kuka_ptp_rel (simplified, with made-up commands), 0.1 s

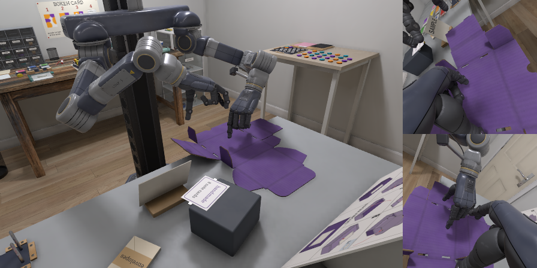R joints 29 73 -52 81 86 -81 -27, 541 -47 153, 6 17 -98, 33 93 18, 96, tips 15 -13 123, 24 104 125, 6 106 125, -10 40 66, -21 39 60. L joints 35 73 -71 75 93 -75 -43, 544 88 40, 1 -1 -100, -22 98 -1, 67, tips 15 8 124, 16 -102 125, 5 -47 92, -10 -43 90, -23 -45 94. Torso joints 446. Base. Camera 1104 -466 473, -71 50 -50, 60 80 -5

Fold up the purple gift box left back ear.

L: GRIP(71.3)
L: SET_little({little_x 0.2, little_y 0.1, little_z -1.7})
